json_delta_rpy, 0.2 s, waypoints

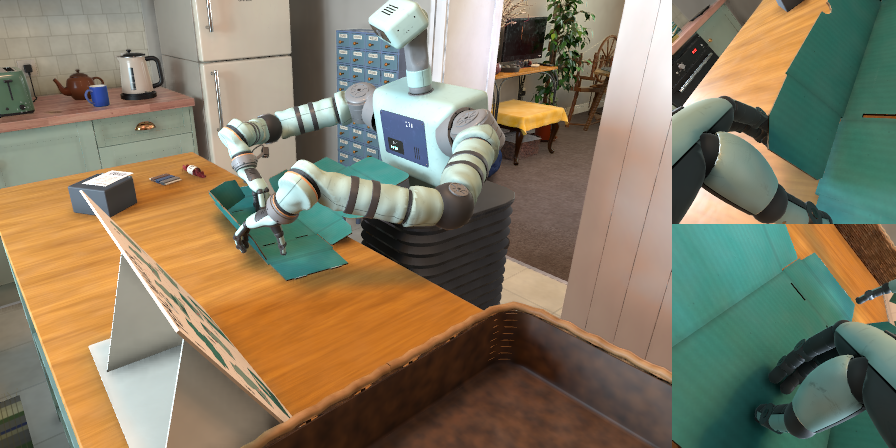R 536 -59 15, 0 0 -100, 3 100 0, 20, tips 12 23 105, 18 55 105, 3 56 105. L 636 177 41, -12 -19 -97, -73 69 -5, 69, tips 12 2 105, 18 -80 105, 3 -81 105. Base. Camera 1008 1057 522, -48 -77 -41, -84 54 -1

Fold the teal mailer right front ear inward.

{"right": {"position": {"x": -0.6, "y": -0.7, "z": -10.5}, "rotation": {"roll": -0.1, "pitch": 0.2, "yaw": 0.1}, "thumb": {"thumb_x": 1.5, "thumb_y": 0.4, "thumb_z": 0.4}, "index": {"index_x": 0.6, "index_y": 0.3, "index_z": 0.4}, "middle": {"middle_x": 0.0, "middle_y": 0.0, "middle_z": 0.1}}, "left": {"position": {"x": -5.9, "y": -0.1, "z": 2.8}, "rotation": {"roll": 0.0, "pitch": -0.3, "yaw": 0.2}, "thumb": {"thumb_x": 0.0, "thumb_y": -1.5, "thumb_z": 0.0}, "index": {"index_x": 0.2, "index_y": 0.3, "index_z": 0.1}, "middle": {"middle_x": 0.0, "middle_y": 2.4, "middle_z": 0.0}}, "base": {"forward": -0.1, "left": -0.1, "turn_left": 0.0}}
